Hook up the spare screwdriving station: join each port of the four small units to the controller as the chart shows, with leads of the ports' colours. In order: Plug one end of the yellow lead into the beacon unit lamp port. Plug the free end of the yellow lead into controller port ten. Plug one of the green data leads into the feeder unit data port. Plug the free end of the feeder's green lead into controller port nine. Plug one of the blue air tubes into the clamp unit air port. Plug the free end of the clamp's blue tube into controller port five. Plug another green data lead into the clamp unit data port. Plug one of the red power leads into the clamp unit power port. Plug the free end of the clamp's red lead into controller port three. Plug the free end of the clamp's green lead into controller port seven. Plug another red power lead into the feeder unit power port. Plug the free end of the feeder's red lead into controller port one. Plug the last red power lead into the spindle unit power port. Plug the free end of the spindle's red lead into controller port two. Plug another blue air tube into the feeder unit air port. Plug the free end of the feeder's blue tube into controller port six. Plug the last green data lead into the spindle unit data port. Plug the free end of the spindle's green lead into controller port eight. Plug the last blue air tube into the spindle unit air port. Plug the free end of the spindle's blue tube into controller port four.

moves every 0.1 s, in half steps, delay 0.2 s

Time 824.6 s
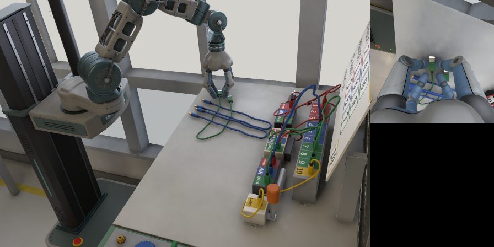C536 R508686549498598479562485423029t500477656i521500656m500525657r475500657e454586537

R494460493500490500500t500504498i497500499m500493497r507500497
R488468483503480499500t500511496i487500494m500482492r517500492
R485478475503472499500t500517492i476500487m500473485r526500485
R481480474504466497500t500496502i505500503m500503502r497500502
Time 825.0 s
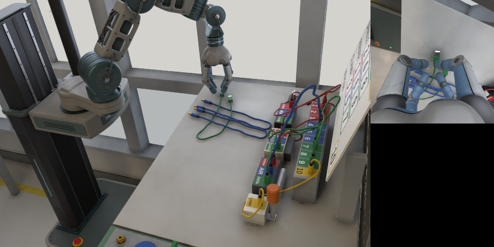C536 R508680549499598480566485427026t500477656i521500655m500522656r478500656e451584536

R480482473504464497500t500491505i513500507m500513507r487500507
R478482472504464497500i513500507m500513506r487500507
R481482471504464500500
R481482471504464500500
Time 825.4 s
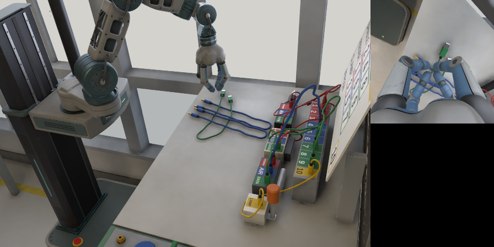C536 R504676543506598483582485445022t500478656i520500656m500519656r481500656e443579529

R481482471504462497500
R480482473504462497500
R478482472505464498500
R481482471505466498500
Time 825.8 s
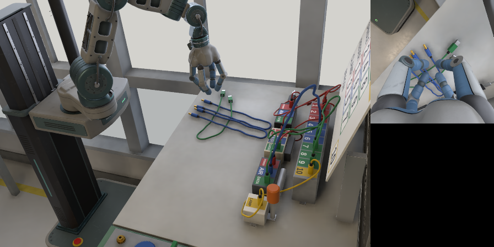C536 R500672537512599488594485470028t500477657i523500657m500524657r477500657e435574521

R481482469503464499500
R481482471503464499500
R478492467504464502500
R475504464505466504500
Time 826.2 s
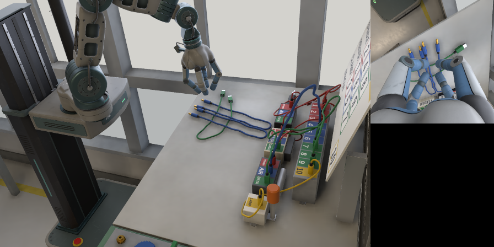C536 R496668531516599495599484496028t500477657i523500657m500524657r477500657e426571514

R475528459503476512500
R475552459502486519500
R480560466501494521500
R485550475499498517500
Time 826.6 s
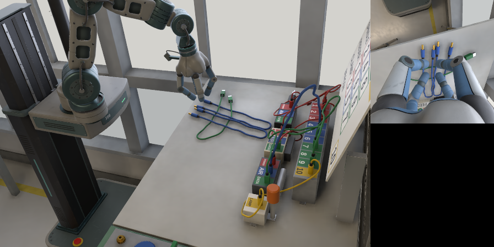C536 R490671523510599500598490517028t500477657i523500657m500524657r477500657e421571509

R491530487498500510500
hold
hold
hold
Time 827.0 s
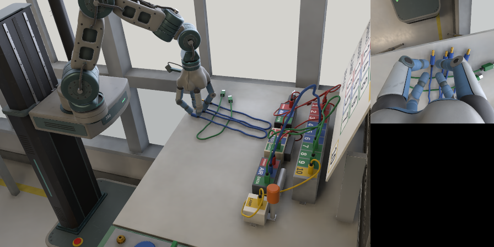C536 R487680519500600500598500519028t500477657i523500657m500524657r477500657e428574508

R500502500497502496500t500502500i498500500m500498500r502500500
R497506501494504490500t500505500i495500500m500495500r505500500
R496510503489506486500
R496510503486506482500i496500500m500496500r504500500
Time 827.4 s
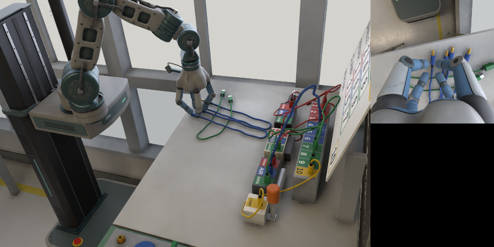C536 R487681519502600498598498517027t500477657i523500658m500523657r477500658e428574508

R498510504487506481500t500502499i497500499m500498499r503500499
R496510503486506482500t500501500i499500500m500499500r501500500
R496508503489506486500m500499500
R496506503494504490500
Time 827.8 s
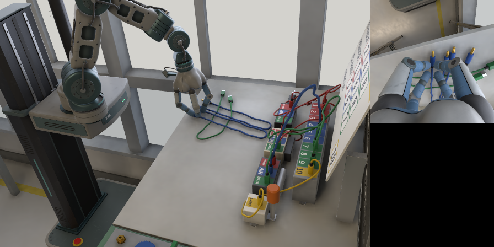C536 R487683519514598489598487514018t500482657i518500657m500519657r482500657e425572511

R497506501496502494500
R500508500
R502508501
R500508500500498500500
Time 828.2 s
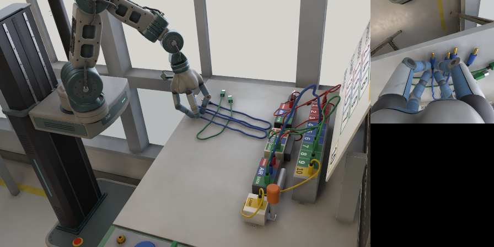C536 R486684519520597484598481512017t500482657i518500657m500518657r482500657e424572513

R490504502501492503500
R479502503504486506500
R466504506505480509500
R459504507506474510500
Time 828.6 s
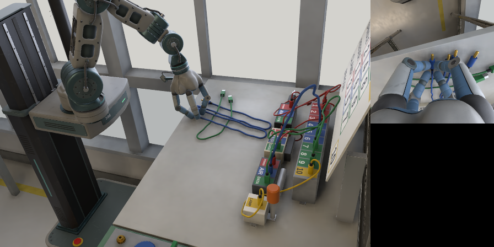C536 R485685520520597485597482515017t500482657i518500657m500518657r482500657e424572513

R460502510506472512500
R463502507505476509500
R472504507503482504500
R480506504501490498500
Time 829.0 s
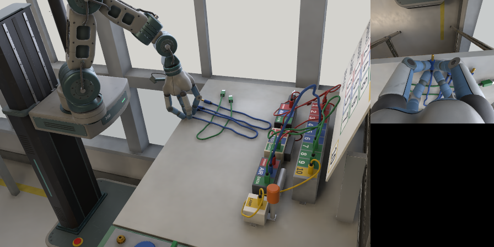C536 R477686521515598492594488532017t500482658i518500658m500518657r482500657e419571511

R487508505496496489500
R489508504491498481500e475504506
R492508503488500474500e470508512
R493506501488500470500i498500500e474506519
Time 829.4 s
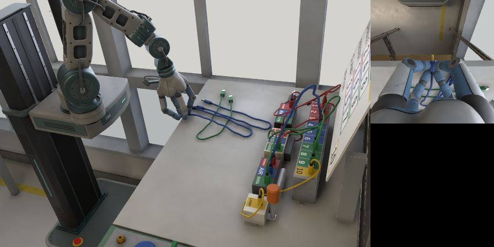C536 R473687522521598492591484539018t500481658i519500658m500518657r482500658e416570510

R495506502487500467500
R495508502487500467500i497500499e484512534
R496508503488500470500e485518542
R497506501489500473500t500502499e492520545
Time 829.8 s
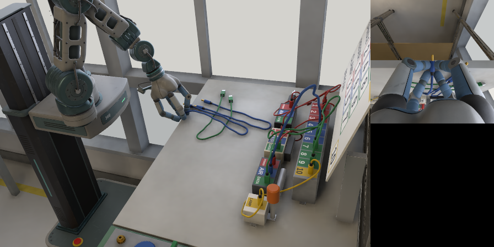C536 R472688523541589483586469541018t500481658i519500658m500518657r482500658e410571513

R499504502491500478500
R500504500494500484500
R501502498498500490500t500503499i496500498
R501502498
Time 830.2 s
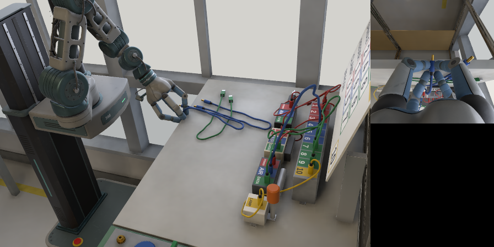C536 R472689523557579476579457544018t500481658i519500658m500518657r482500658e408575522

R503500499498500499500
Rt500503499
Ri495500498
hold
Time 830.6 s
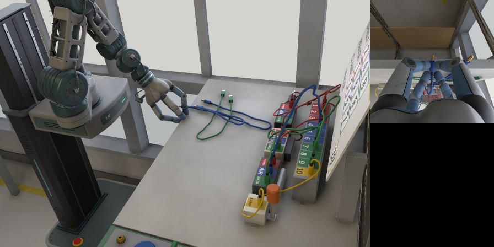C536 R472689523559577476577455544018t500481658i519500658m500518657r482500658e408576524

hold
Ri494500498
Rt500504499
hold
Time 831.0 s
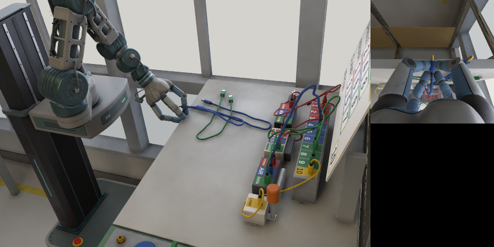C536 R472689523559577476577455545018t500481658i519500658m500518657r482500658e408576524

Ri494500497
Rt500504498
hold
Ri493500497
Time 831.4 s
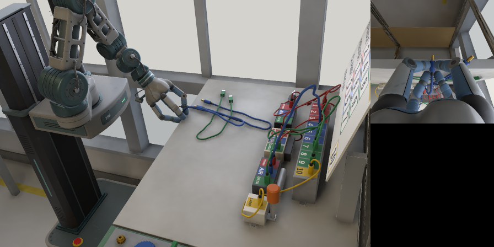C536 R472689523559577476577455545018t500482658i519500658m500518657r482500658e408576524

hold
Rt500502499i496500498m500496500r505500500
Rt500501500i499500500
R502498501m500496500r505500500
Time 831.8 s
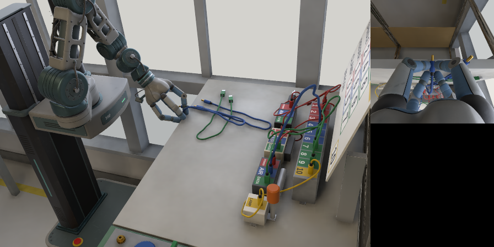C536 R472689523559577476577455545017t500482658i519500658m500518657r482500658e408576524

R500496500501500503500t500501500m500496501r505500500
R500494500m500495500r501500499
R500488500502500505500t500510495i484500492m500487493r514500492
R500478500504500506500t500521488i469500481m500472480r529500480
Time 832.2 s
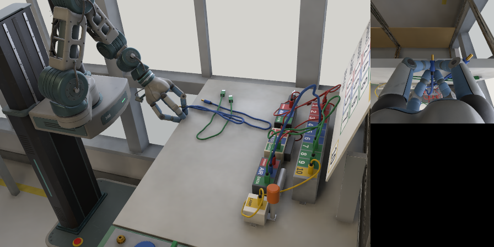C536 R472688523558578476578455544014t500481658i520500658m500514658r486500658e408575524

R503466499503500508500t500530481i458500469m500461468r540500468
R506458496503500508500t500528482m500464470
R521458492501500503500t500525485i463500474m500468475r533500475
R538460485496500494500t500520488i469500480m500474481r527500481
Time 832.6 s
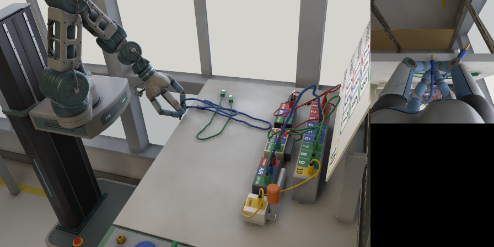C536 R472682523555581478580458544007t500484657i517500657m500510656r491500656e405572518

R541466484496500489500t500519489i470500481m500475482r526500482
R534472485495500491500
R519484491498500495500
R508494497
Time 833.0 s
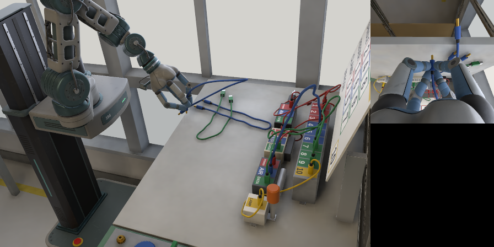C536 R479675520557578477578456544007t500484657i517500657m500510656r491500656e403570513

hold
hold
hold
hold
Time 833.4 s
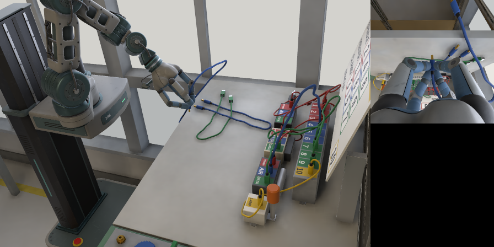C536 R481673519559577476577455545007t500484657i517500657m500510656r491500656e403570512

hold
hold
hold
hold
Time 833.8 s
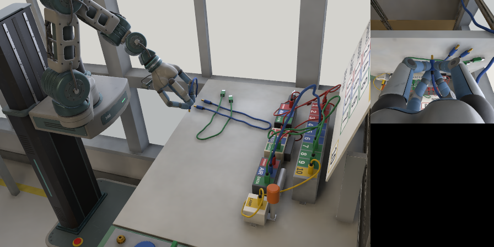C536 R481673519559577476577455545007t500484657i517500657m500510656r491500656e403570512

hold
hold
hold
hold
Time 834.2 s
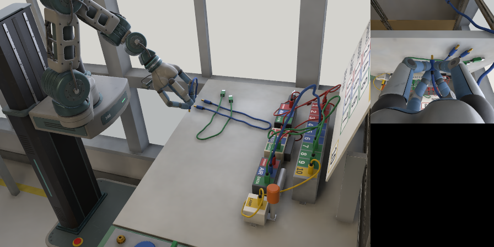C536 R481673519559577476577455545007t500484657i517500657m500510656r491500656e403570512

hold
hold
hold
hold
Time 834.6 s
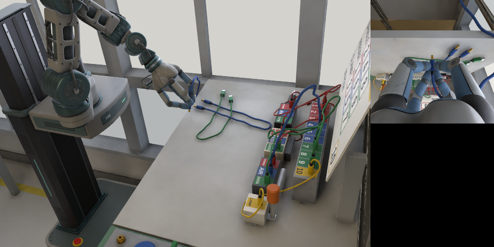C536 R481673519559577476577455545007t500484657i517500657m500510656r491500656e403570512

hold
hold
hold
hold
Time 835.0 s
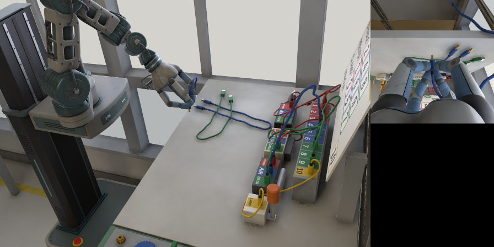C536 R481673519559577476577455545007t500484657i517500657m500510656r491500656e403570512

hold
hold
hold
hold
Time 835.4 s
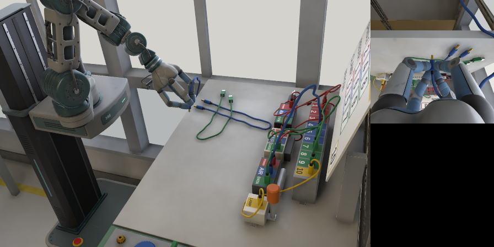C536 R481673519559577476577455545007t500484657i517500657m500510656r491500656e403570512

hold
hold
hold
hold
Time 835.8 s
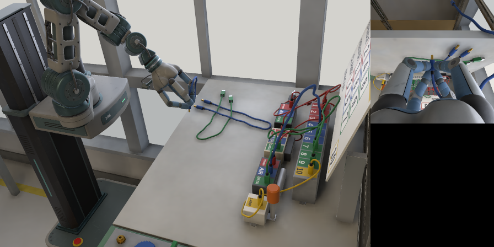C536 R481673519559577476577455545007t500484657i517500657m500510656r491500656e403570512

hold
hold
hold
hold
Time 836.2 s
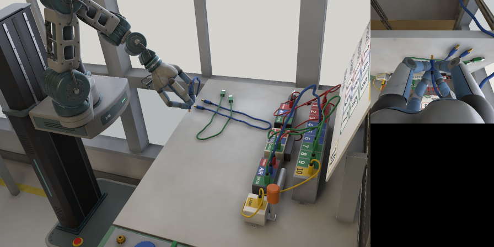C536 R481673519559577476577455545007t500484657i517500657m500510656r491500656e403570512

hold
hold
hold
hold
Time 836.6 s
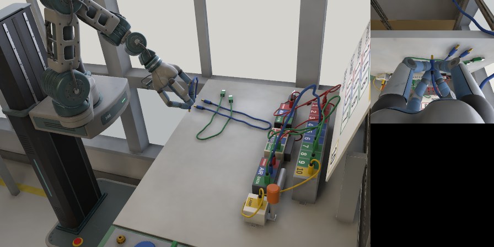C536 R481673519559577476577455545007t500484657i517500657m500510656r491500656e403570512

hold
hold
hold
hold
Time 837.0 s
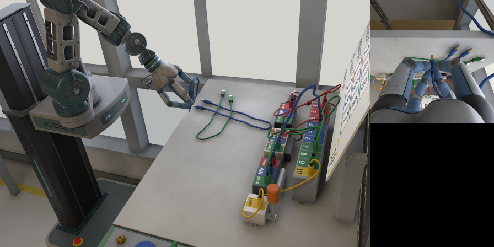C536 R481673519559577476577455545007t500484657i517500657m500510656r491500656e403570512

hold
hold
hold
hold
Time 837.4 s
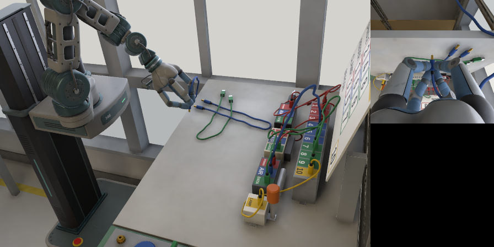C536 R481673519559577476577455545007t500484657i517500657m500510656r491500656e403570512

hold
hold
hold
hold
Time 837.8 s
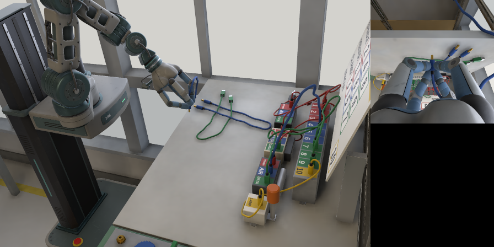C536 R481673519559577476577455545007t500484657i517500657m500510656r491500656e403570512

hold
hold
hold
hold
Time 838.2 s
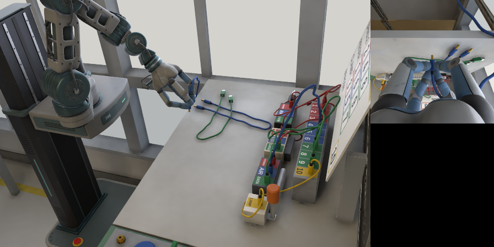C536 R481673519559577476577455545007t500484657i517500657m500510656r491500656e403570512

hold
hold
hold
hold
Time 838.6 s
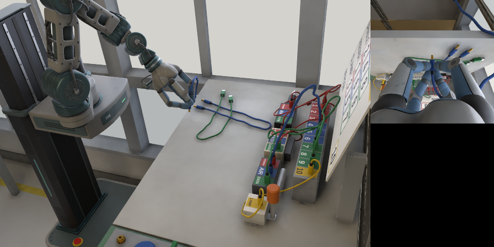C536 R481673519559577476577455545007t500484657i517500657m500510656r491500656e403570512

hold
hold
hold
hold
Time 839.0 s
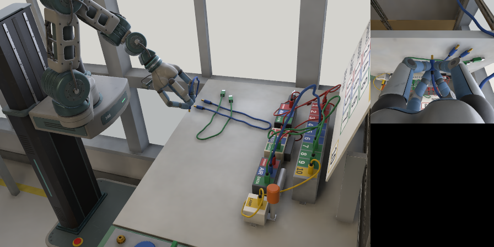C536 R481673519559577476577455545007t500484657i517500657m500510656r491500656e403570512

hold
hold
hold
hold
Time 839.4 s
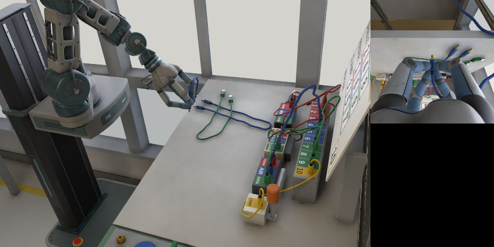C536 R481673519559577476577455545007t500484657i517500657m500510656r491500656e403570512

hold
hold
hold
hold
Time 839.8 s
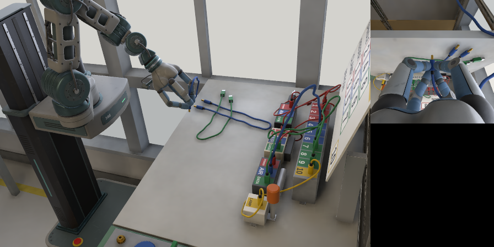C536 R481673519559577476577455545007t500484657i517500657m500510656r491500656e403570512

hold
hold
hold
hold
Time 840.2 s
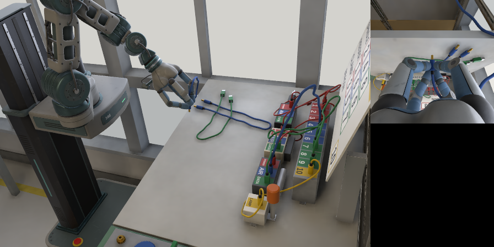C536 R481673519559577476577455545007t500484657i517500657m500510656r491500656e403570512

R490486484
R481470465
R470454446t500521488i468500479m500473480r528500480e426490454
R464444435t500523486i465500476m500470477r531500477e408490448
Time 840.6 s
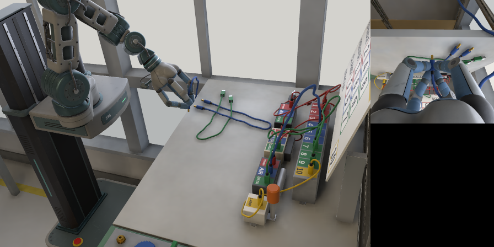C536 R480671517559577476577455545007t500484657i517500657m500510656r491500656e402570511

R459438432t500526484i462500472m500467473r534500473e399494452
R463440429t500527483i460500470m500466471r536500471e396498462
R465438428e402502474
R472438427m500466472r535500471
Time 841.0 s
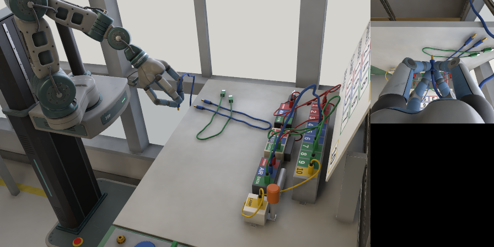C536 R472659503559577476577455545007t500484656i517500657m500509656r491500655e383567500

R499444427499502497500
R531452430500502496500
R563468446498500495500
R585486460498500495500
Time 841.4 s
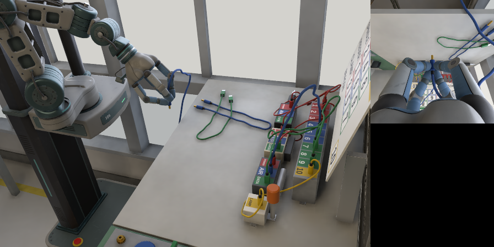C536 R469647488560577476577454544006t500484656i517500657m500509655r491500655e366568497

R597500473499502493500
R599508483499502493500
R599514487
R600522490500500496500
